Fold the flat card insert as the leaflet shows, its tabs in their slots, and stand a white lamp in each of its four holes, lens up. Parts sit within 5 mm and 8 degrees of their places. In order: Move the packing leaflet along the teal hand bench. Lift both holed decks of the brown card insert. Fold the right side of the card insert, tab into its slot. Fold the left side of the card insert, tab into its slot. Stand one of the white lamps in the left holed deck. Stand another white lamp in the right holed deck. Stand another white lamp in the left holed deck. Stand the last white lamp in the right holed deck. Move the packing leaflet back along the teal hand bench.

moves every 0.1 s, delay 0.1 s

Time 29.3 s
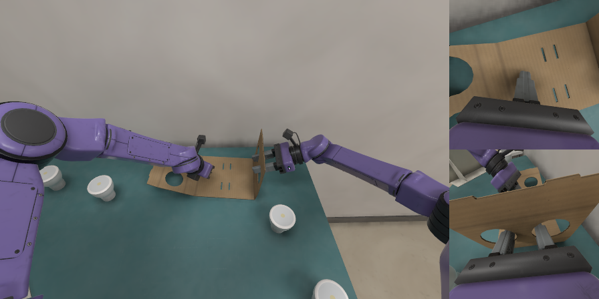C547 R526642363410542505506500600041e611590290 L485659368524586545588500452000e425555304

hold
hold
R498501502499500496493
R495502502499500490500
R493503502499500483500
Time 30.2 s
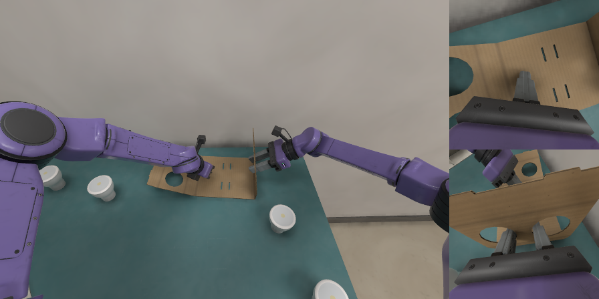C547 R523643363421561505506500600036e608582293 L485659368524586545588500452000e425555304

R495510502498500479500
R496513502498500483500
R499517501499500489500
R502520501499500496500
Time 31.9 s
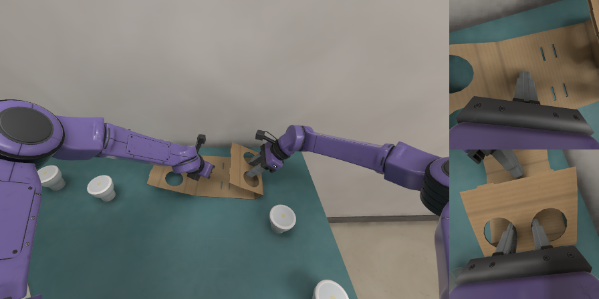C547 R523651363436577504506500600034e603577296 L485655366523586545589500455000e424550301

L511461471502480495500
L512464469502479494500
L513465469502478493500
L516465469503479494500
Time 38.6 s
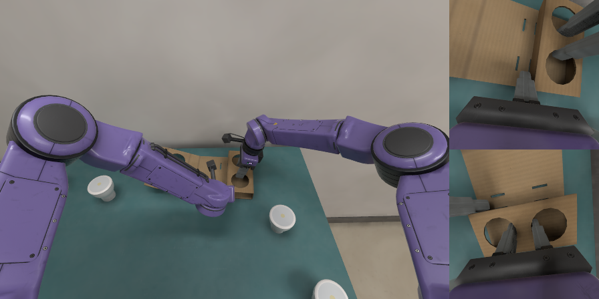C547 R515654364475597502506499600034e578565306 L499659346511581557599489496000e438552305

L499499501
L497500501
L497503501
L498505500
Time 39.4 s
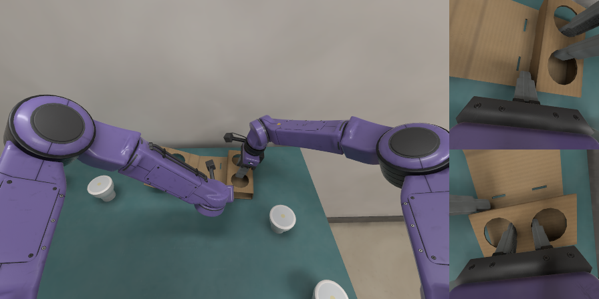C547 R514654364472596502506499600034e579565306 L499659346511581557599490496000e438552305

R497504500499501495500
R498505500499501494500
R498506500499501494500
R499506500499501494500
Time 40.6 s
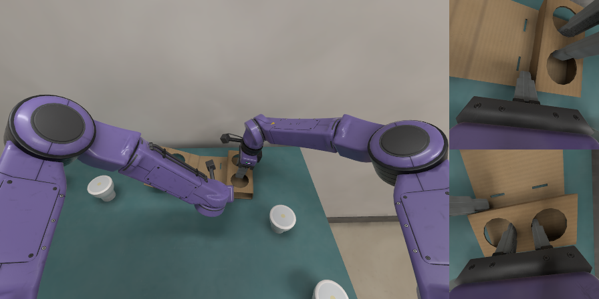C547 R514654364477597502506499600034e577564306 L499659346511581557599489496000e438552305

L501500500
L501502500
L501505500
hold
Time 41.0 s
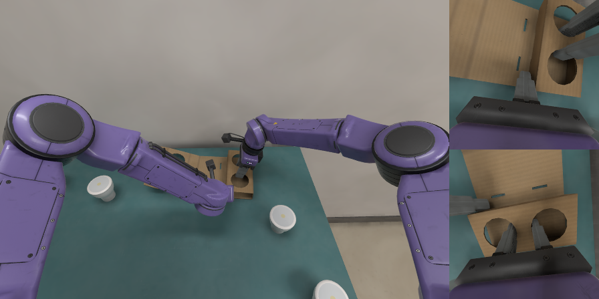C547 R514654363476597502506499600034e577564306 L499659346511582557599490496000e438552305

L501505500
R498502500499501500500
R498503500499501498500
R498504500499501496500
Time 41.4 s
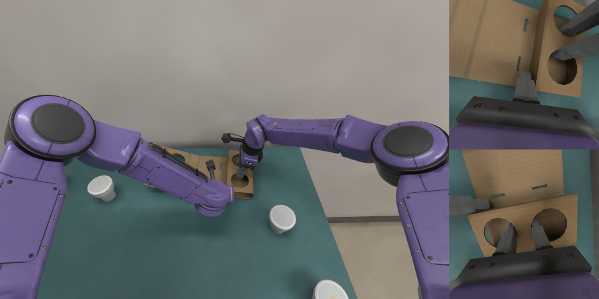C547 R514654364477597502506499600034e577564306 L499659346510581557599490496000e438552305

R499505500499501494500
R499506500499501493500
R499506500499501494500
hold
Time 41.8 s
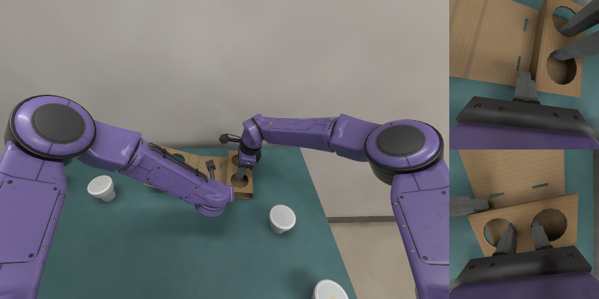C547 R514655364482598501506500600034e573564307 L499659346510581557599490496000e438552305

R499506500500501497500
hold
hold
hold
R499503500500501502500
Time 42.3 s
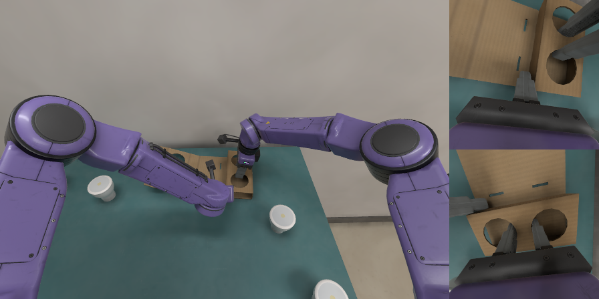C547 R514655364484599501506500600034e572564307 L499659346510581557599490496000e438552305

R499501500500501505500
R499500500500501506500 L502502500
L502500500
L502499500
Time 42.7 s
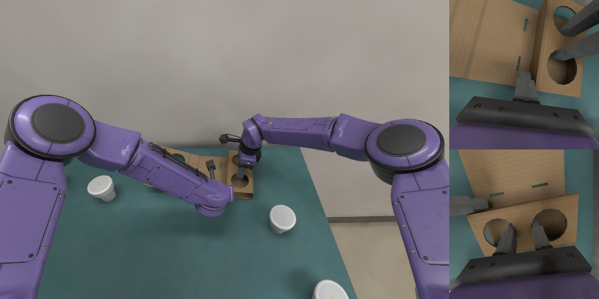C547 R514654363481598502506499600034e575564306 L499659346510581557599490496000e438552305

L502500500
L502503500
L502505500
hold
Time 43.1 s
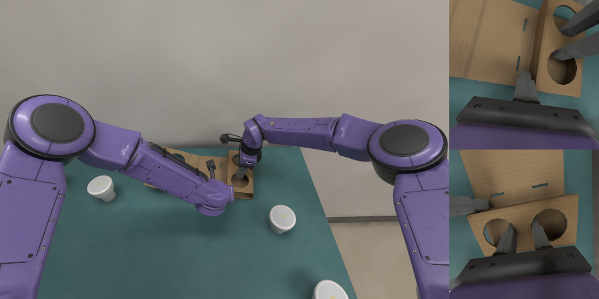C547 R514654363480598502505499600034e575564306 L499659346510582557599490496000e438552305

L502505500
R498502500499501500500
R498503500499501498500
R498504500499501496500
R499505500499501494500
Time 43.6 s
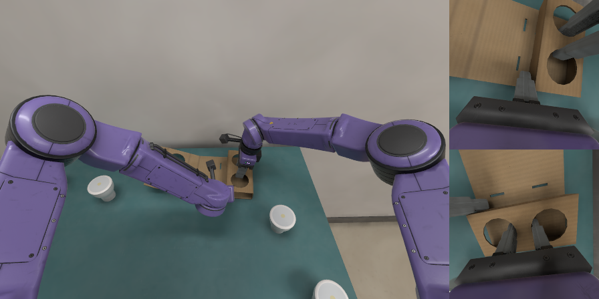C547 R514655364481598502505499600034e574564306 L499659346510581557599490497000e438552305

R499506500499501494500
R499506500499501494500
hold
hold
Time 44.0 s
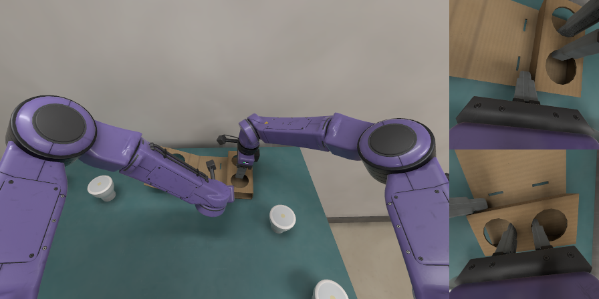C547 R514655364488599501505500600034e570564307 L499659346510581557599490497000e438552305

hold
R500501501500500500500
hold
hold
hold
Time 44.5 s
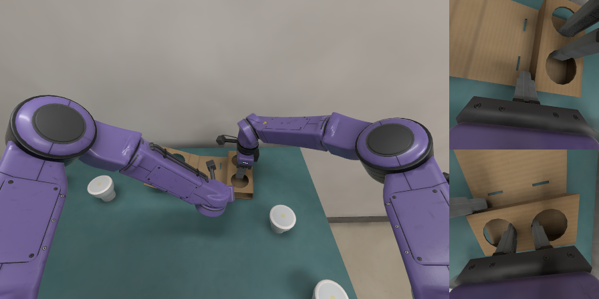C547 R515655364488599501505500600034e571563307 L499659346510581557599490496000e438552305

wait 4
R500501501500500500513
hold
hold
L501505500
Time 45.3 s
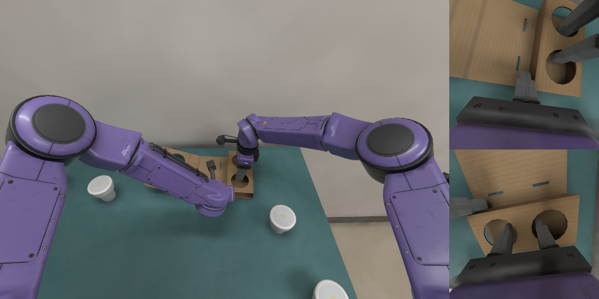C547 R514655364488599501505500600047e571563307 L499659346511581557599489496000e438552305

hold
R501497500500501499500 L500498496
R501492500 L498487490
R501486499500503500500 L490476489497504501500
R501481499501506501500 L479468493495510500500
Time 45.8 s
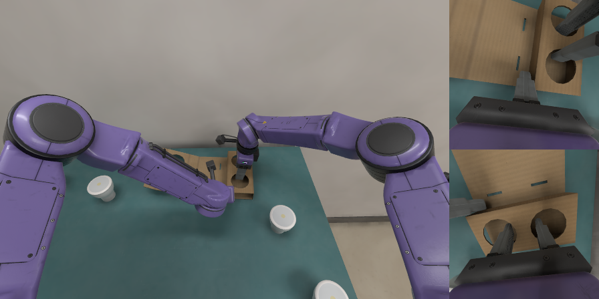C547 R514654363489599501506500600047e570562306 L499659344511582557599490496000e437551304

R500481499502510502500 L471470500491516500500
R499486501502514503500 L466474506489519500500
R499492502502516504500 L465478510488520500500
R500495502502517505500 L466480512488521500500
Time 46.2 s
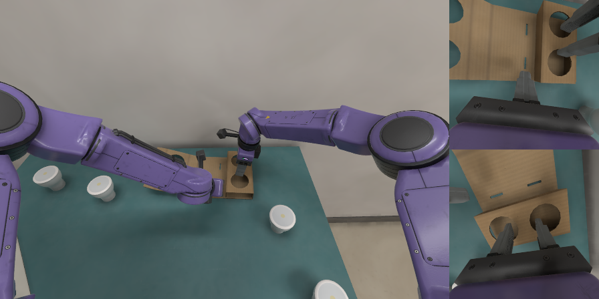C547 R515648364487599505518498598047e574558305 L489648344519587546597489480000e422540296

R501495502503517505500 L467480513489521500500
R500496501503517504500 L467481514490522500500
R499496501503517504500 L465483513491523499540
R498497502503517504500 L463487513493524499540
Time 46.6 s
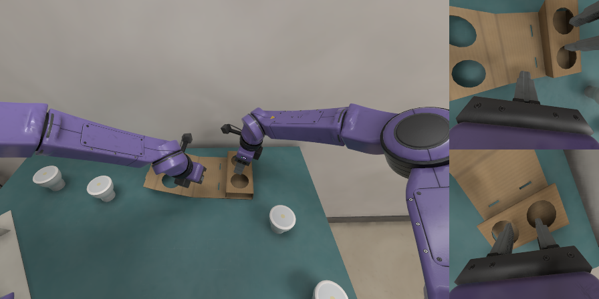C547 R514647364483598511538496593047e576556304 L478641348528592529590486459000e406542291

R499497502504517504460 L462491514496525500536
R500497502504517504460 L464494515499525500500
R501497502503517505465 L465498515502525500500
R501496502503518505500e500489496 L466500514504524500500
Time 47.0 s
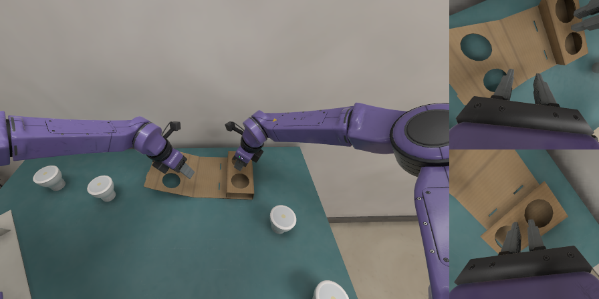C547 R514646364481597518554495584005e578554303 L467638352534593516577483439042e398549288

R500497502503518505500 L465502514505524499500
R499497502503518504500 L466503515506524499500
R500498502503517504500 L466503515506524499500
R500498502503517504500 L466503515506524499500
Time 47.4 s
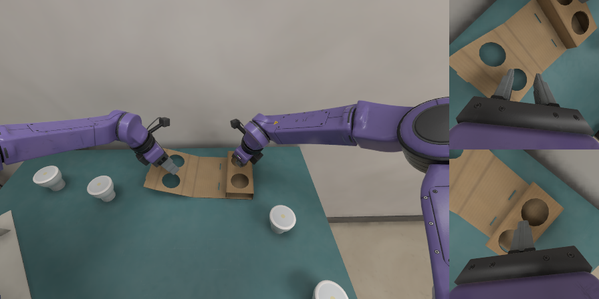C547 R514645365481595526572496569000e577549301 L454639357539591510554486417042e391557286

R501498502503517505500 L466503515506524500500
R501499501503517505500 L466503515506524499500
R500499502503518504500 L467503514506524499500
R500501502503518504500 L466503514506524499500
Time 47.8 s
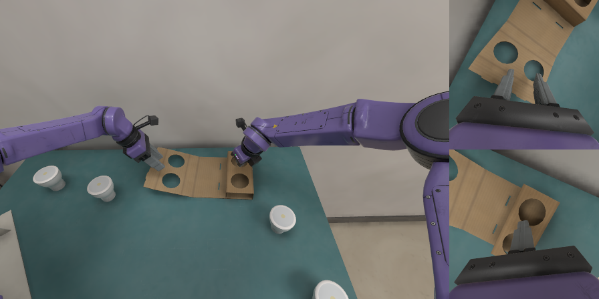C547 R514644366481593532583498555000e576547300 L443639362542591505531491405042e390561286

R500506502503515503500 L466507514506523498500
R501515501502510502500 L465515514506522496500
R501520500501505501500e487504504 L469526511505517493500
R500521500 L476534507503510490500
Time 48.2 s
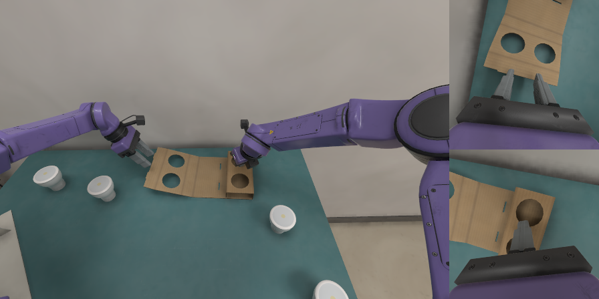C547 R514647367484591539592500539000e571546301 L430643367546589499501498400042e392568290

R500515500 L485532503501504490500
L493521501
hold
hold
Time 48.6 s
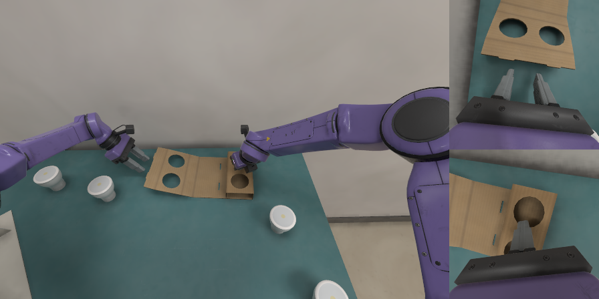C547 R515650367484590540593500538000e570546302 L425652368554584497495500400042e393576292

L500501501
hold
R500507499 L503502500500500499500
R501508499 L510505498500500497500
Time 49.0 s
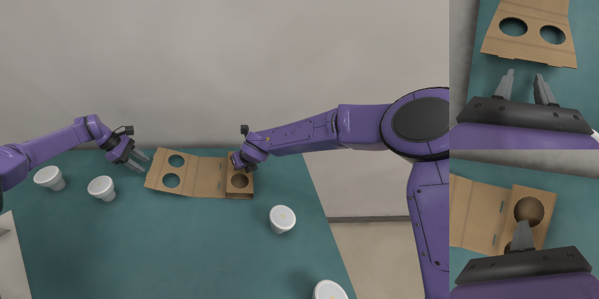C547 R514650367484590540593500538000e570546301 L425652368554584497495500400042e393576292

L516507496500499494500
L517507495499498490500
R501508499499500500500 L516499497499498485500
L516486498499499480500
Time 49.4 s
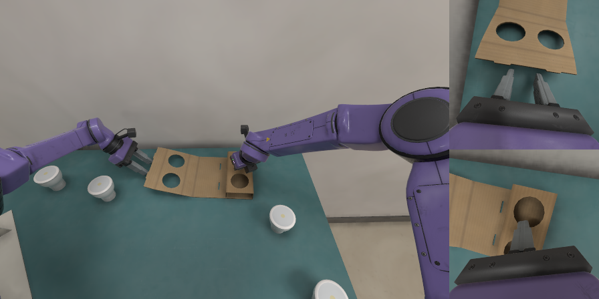C547 R514650367484590540593500538000e570546302 L430654367561579498497500400042e392579291

L519472500499500478500
L523462500499500477500
L531463500499500479500
L540469499499500481500
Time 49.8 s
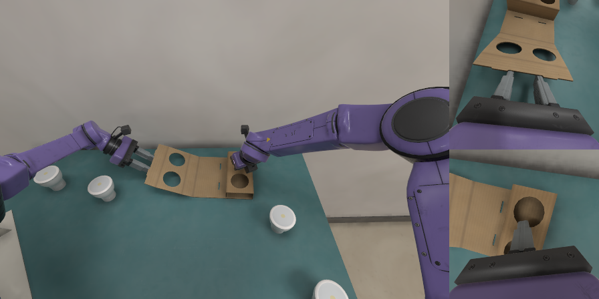C547 R515650367484590540593500538000e570546302 L436645366579562498497500400042e390581289

L546482499499500485500
L548496499499500488500
L546505499500500491500
L542508500500500493500
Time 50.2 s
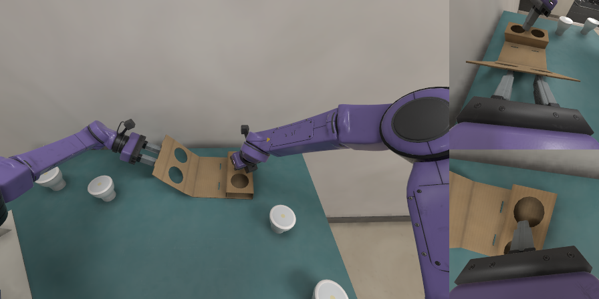C547 R514650367484590540593500537000e570546302 L451639366588548497497500400042e392583290

L537505500500500495500
L534503500
L532500500
L531500500e505505503
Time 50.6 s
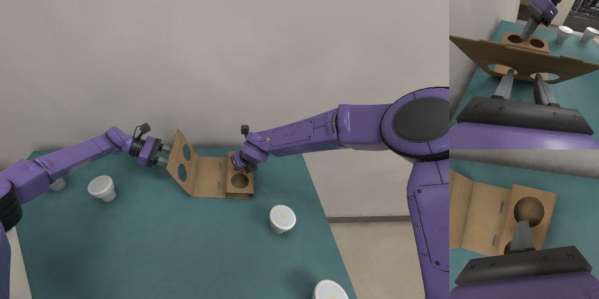C547 R515650367484590540593500537000e570546301 L463641365590543497497500400043e394586292

L530501500e506509504
L530503500e507510504
L524504500
L514506501
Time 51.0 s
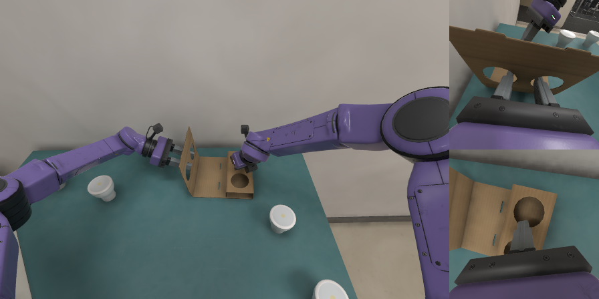C547 R515650367484590540593500537000e570546301 L473641365590543497497500400043e396588293

L505505501
hold
hold
hold
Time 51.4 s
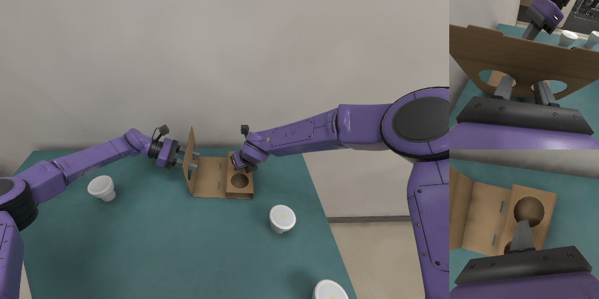C547 R514650367484590540593500537000e570546301 L476642365590542497497500400043e397589294

L501501501500500500488
hold
hold
hold
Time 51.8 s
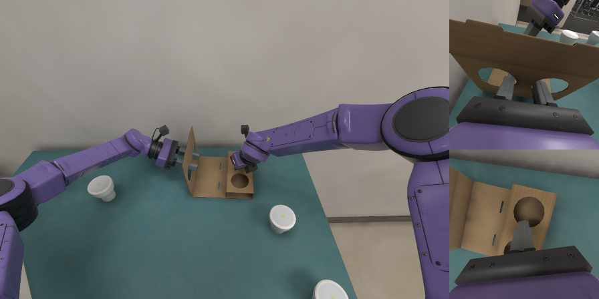C547 R515650367484590540593500538000e570546301 L476642365590543497497500400037e397589294

L502501501500500504500
L504502501500500511492
L507503501500500517500
L508503501501500520500
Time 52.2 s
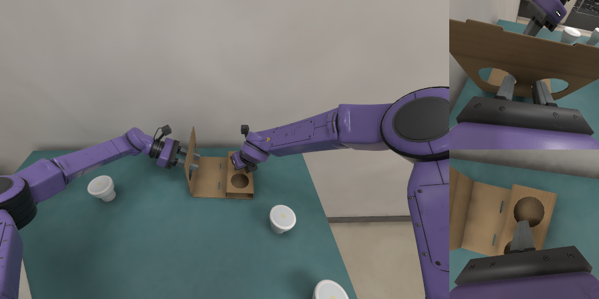C547 R515650367484590540593500538000e570546301 L477643365586551498497500400037e398586295

L508504501501501522500
L507505501501501522500
L507507501501501522500
L506510501501501521500
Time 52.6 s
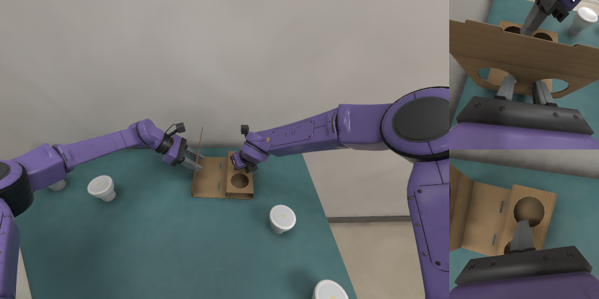C547 R514650367484590540593500537000e570546301 L480645365571570498497500400037e401577298

L504513501501501517500
L501517501500501511500
L497521501500501504500
L494524502499500497500
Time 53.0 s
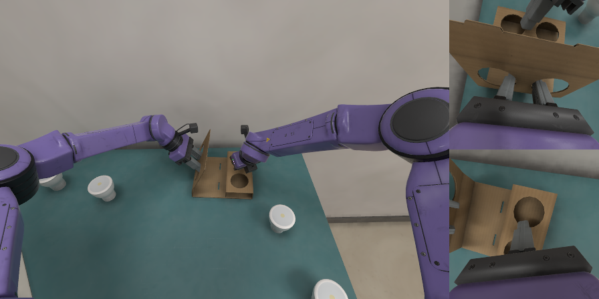C547 R514650368483590541593500538000e569547302 L481646365560580499497501400037e405573301

L493525502
L493525502500500499500
R500509501 L497515502499500502490
L499506502500500502490
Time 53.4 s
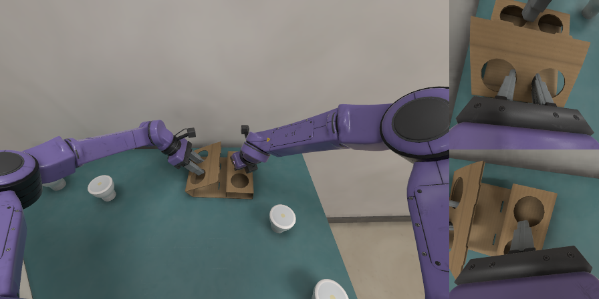C547 R515650367484590540593500537000e570546302 L480652365561579498497500400034e405576300

L501503502500500501490
L500503502500500500490
hold
hold
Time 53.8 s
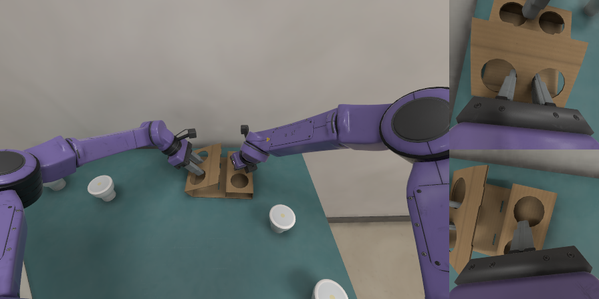C547 R514650367484590540593500537000e569546302 L479652365561580498497500400034e405576301

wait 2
R500491498501501500500 L500500502500500496500
R498476494504502501500 L499498502499500492500
R496469489510506502500 L499498501499500492500
R495472483514510503500e483464479 L499498499
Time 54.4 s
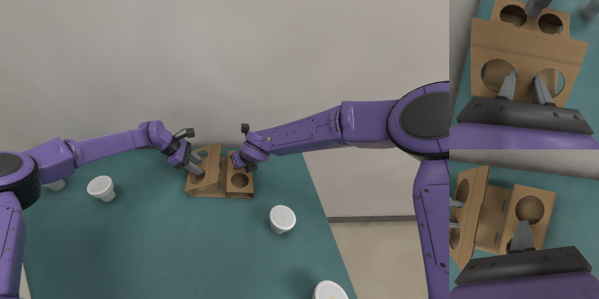C547 R514644365484588544594500535000e569540297 L479651365565576498497500400034e403578298

R494481478517513503500e483474484
R494485478518514504500
R493486480519514505500 L501501500
R493486481519514505500
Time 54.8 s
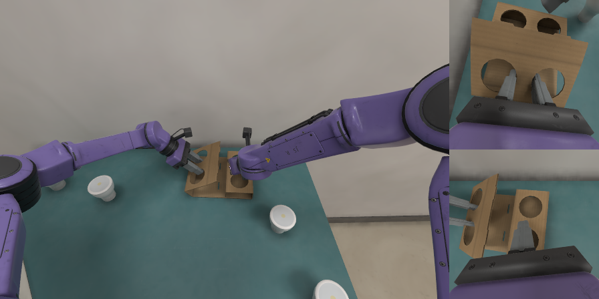C547 R513639359488579561598497522000e565533294 L479650365567575498497500400034e403579299

R492486480520514505500
R490485479519514505500
R483483478518514504500
R474482478515512504500e455496489
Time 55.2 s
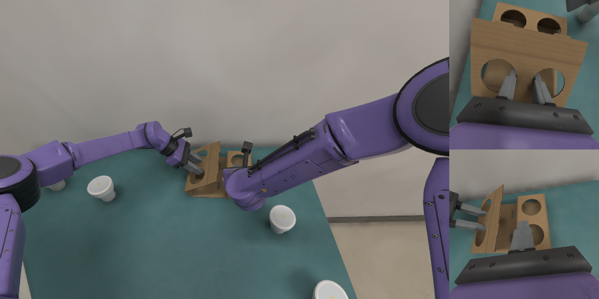C547 R509633351496561579600501504000e557531292 L479650365566575498497500400034e403578299

R465488482510508502500
R462497488
R471508495e477516506
R484517498e490521513
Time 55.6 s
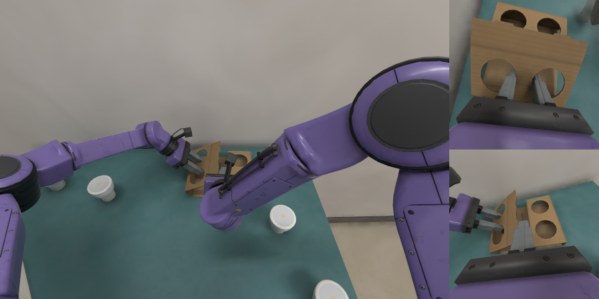C547 R498630346501553585600503497000e545533290 L479650365567575498497500400034e403578299

R497522500e498521515
R504523500e502521515 L501501500500500500500
R504523500e503522515
R500524499500500500500e500523514
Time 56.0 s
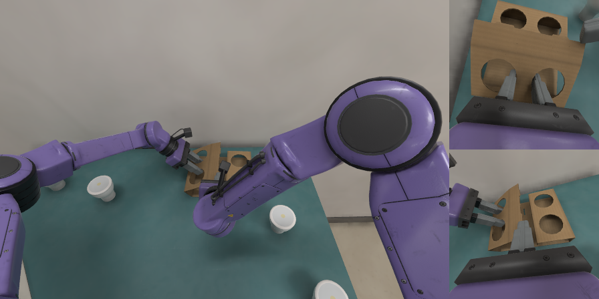C547 R497638345501553585600503497000e544540295 L479651365566575498497501400034e403578299

R493524499e497525513
R488523498e496528513 L502499500
R482519497e497529512 L503499500499499500500
R481516495e498527511 L505500500499498502500
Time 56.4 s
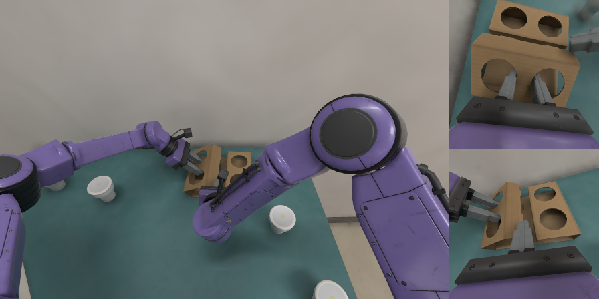C547 R495645345502553585600502496000e543548299 L479651364566575497495500400034e403578299

R489513495e501519508 L509500500500498508500
R500511495 L513502500501498514500
R510512496 L515503500501498517500
R513513497 L515505501501498518500
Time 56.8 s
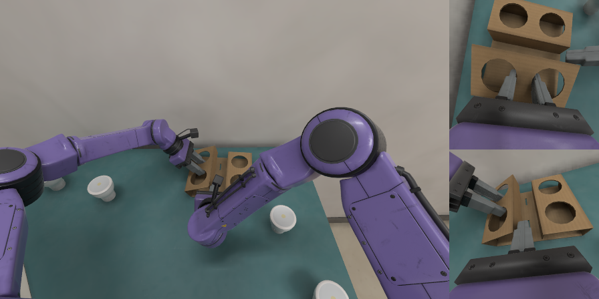C547 R494649344502553585600502496000e544554301 L482652364555584498495500400034e408573301

R512514498 L511505501500498516500
R509513499 L508505501500498514500
R505510499 L505504501500498508500
hold
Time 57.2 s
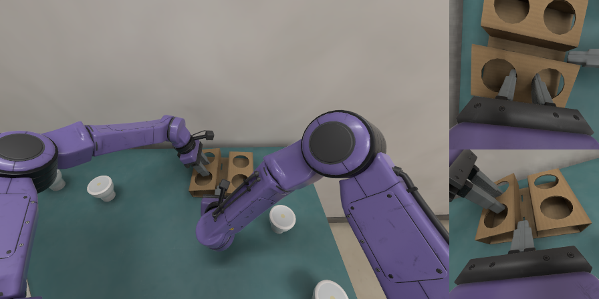C547 R497653343502553585600503496000e544555302 L484653364540592499496501400034e415569304

hold
hold
R503509500500501500500
R506516500e503515505
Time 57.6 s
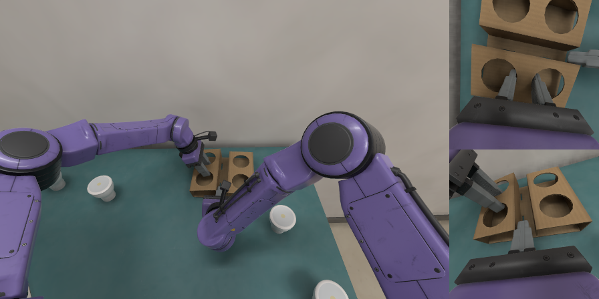C547 R498654343502553585600503496000e544556303 L485653364538593499496501400034e417568305

R506519500499501500500e505519506 Le502497501
R504515500e507517506
Re504509503
R501504500500500500500
